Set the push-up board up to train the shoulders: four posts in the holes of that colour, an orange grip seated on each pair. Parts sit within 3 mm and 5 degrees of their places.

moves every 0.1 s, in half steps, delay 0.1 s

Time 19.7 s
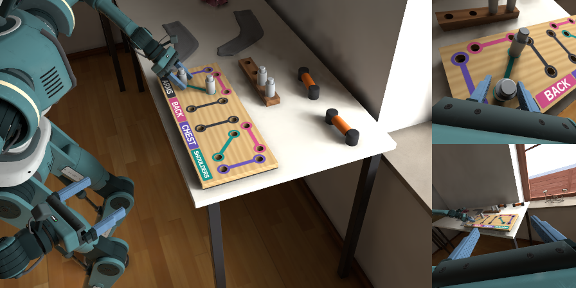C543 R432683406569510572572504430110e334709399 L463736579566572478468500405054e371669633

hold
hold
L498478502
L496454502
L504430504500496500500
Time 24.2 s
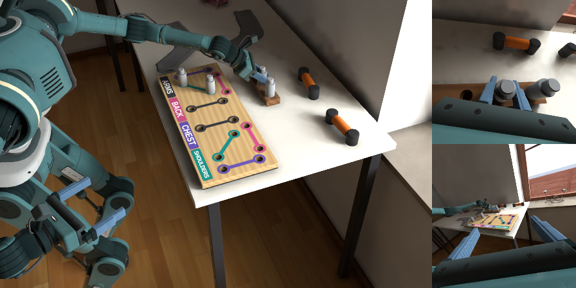C543 R432683406569510572572504430110e334710399 L532736578573568508510501400032e421692597

hold
hold
L500478500
L500454498
L494432482500506500500
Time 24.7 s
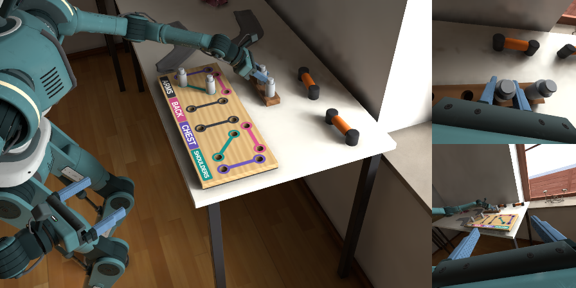C543 R432683406569510572572504430110e334710399 L532733578573568508510501400031e421691597

L486428461500512500500
L478438436500520500500
L468462413498528500500
L462482401500532500500
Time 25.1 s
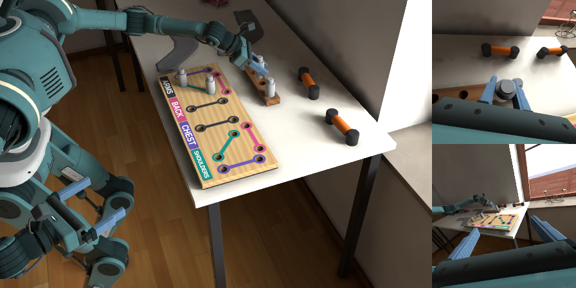C543 R432683406569510572572504430110e334710399 L529719567574567499498501400031e421688601

L462494399500534500500
L462500395498534502500e503500494
L460502397498532502500
L460500397500532500500
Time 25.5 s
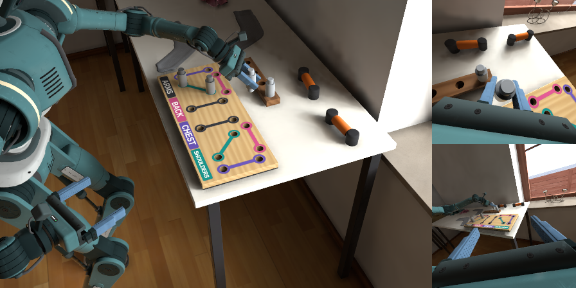C543 R432683406569510572572504430110e334710399 L520717545571568481473500404031e421688600

L460502397500534500500
L460504397500534500500
L461510401500532500500
L464528415500528500500
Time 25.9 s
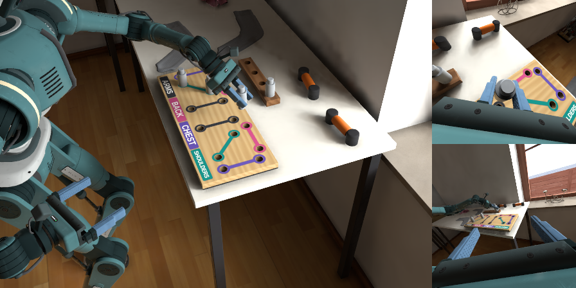C543 R432683406569510572572504430110e334710399 L511718523564568464450501413031e423690596

L471544432498524500500
L484548461498514500500
L495538484
L498522496
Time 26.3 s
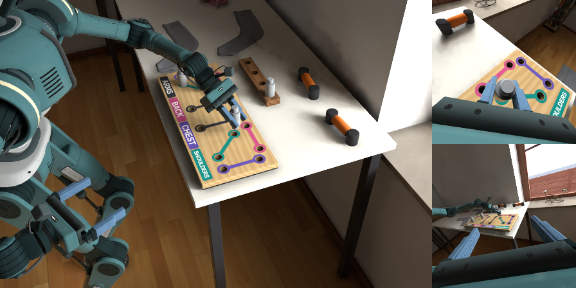C543 R432683406569510572572504430110e334710399 L507727510558567455439500421031e424694591

hold
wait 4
L500498500
hold
hold
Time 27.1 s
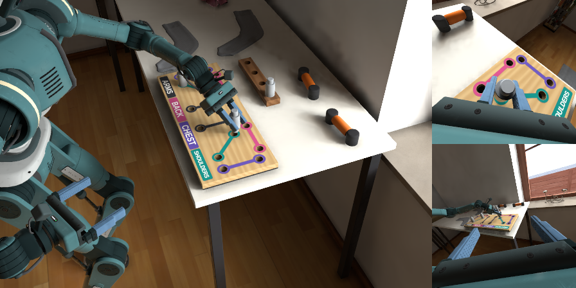C543 R432683406569510572572504430110e334710399 L506729510558567455439500421031e423695590

hold
L496502496500502502500
L491504495
L494506497
L498510500
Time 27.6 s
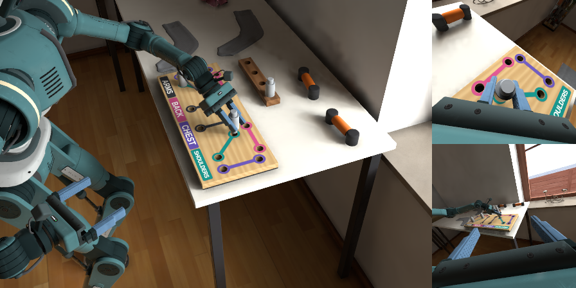C543 R432683406569510572572504430110e334710399 L505729510557568454438500422031e423695590

L500514500
L500516500
L500518500
L498520500
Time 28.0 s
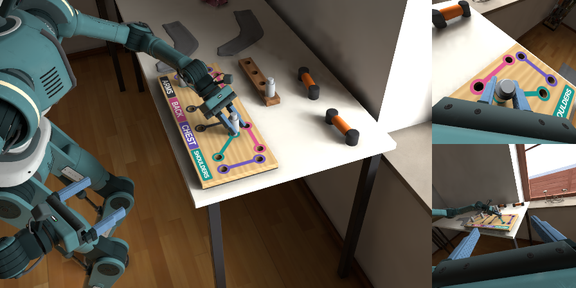C543 R432683406569510572572504430110e334710399 L505732510557568454438500422031e423696590

L500516500
L500512500
L500506500
L498504500
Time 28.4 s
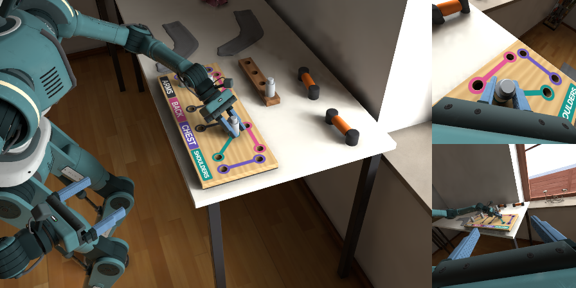C543 R432683406569510572572504430110e334710399 L505735510558568454438500422031e422697589

hold
hold
L500504500500500502523
hold
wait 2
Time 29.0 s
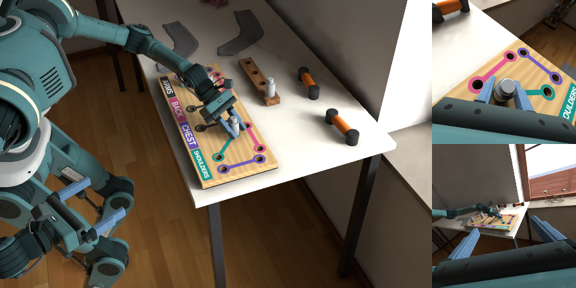C543 R432683406569510572572504430110e334710399 L505736510557568454438500422042e422697589

hold
hold
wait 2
L498478502
L496454504e509478513
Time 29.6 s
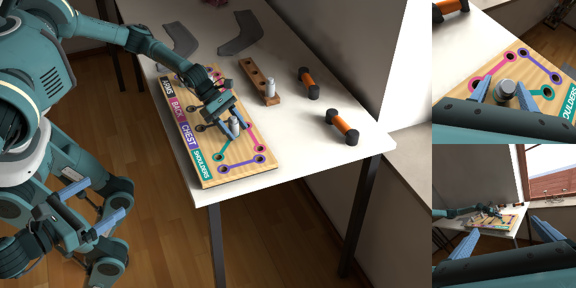C543 R432683406569510572572504430110e334710399 L505736510557568454438499422054e422697589

L497428508500498500500e512466519
L497412514502496500500
L504406526502494500500
L512410541500490502500
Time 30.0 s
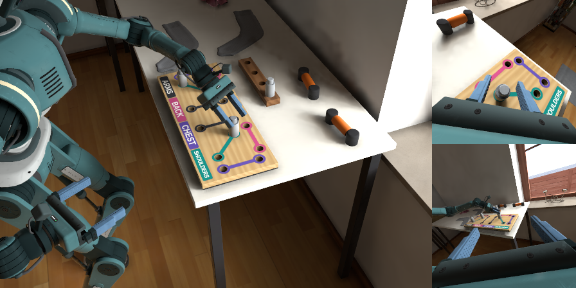C543 R432683406569510572572504430110e334710399 L505721511558568455439500421054e424691593

L524422560500484502500
L531438575500478502500
L541460589500474502500
L545478596502472502500
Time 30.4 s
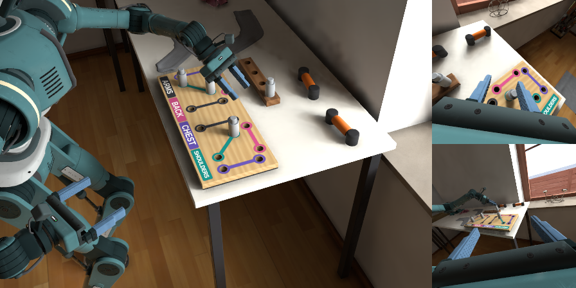C543 R432683406569510572572504430110e334710399 L509704524562569463449499414054e425683598

L547494598502470502500
L547506596502470502500
L545522594502472502500
L543536588502474500500
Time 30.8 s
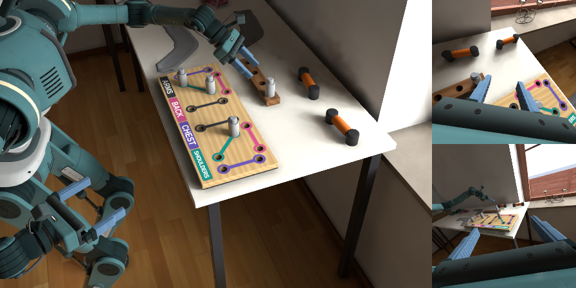C543 R432683406569510572572504430110e334710399 L519702545567571478469500405054e424680601

L533554571500478500500
L523566550500484502500
L513558527502492500500
L505544508
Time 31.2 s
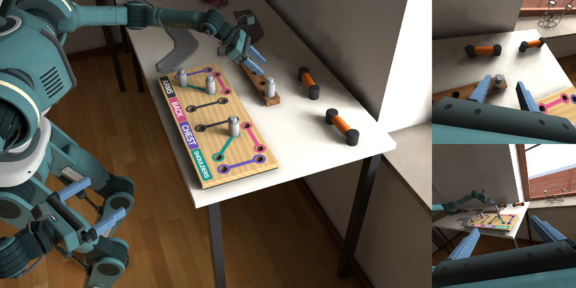C543 R432683406569510572572504430110e334710399 L526713561569571489485500401054e422683601

L500522500500498500500
hold
L500500500500500500500
hold
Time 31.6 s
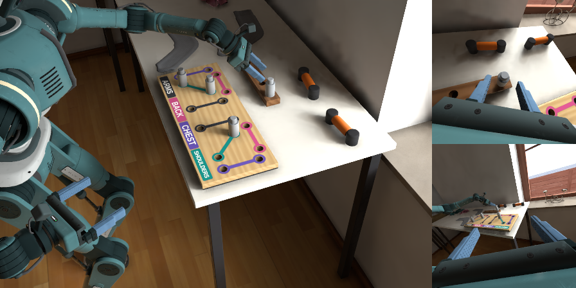C543 R432683406569510572572504430110e334710399 L527719562569571490486500401054e422685601

L502502500
L508514499
L518528496
L528544495
L534552495
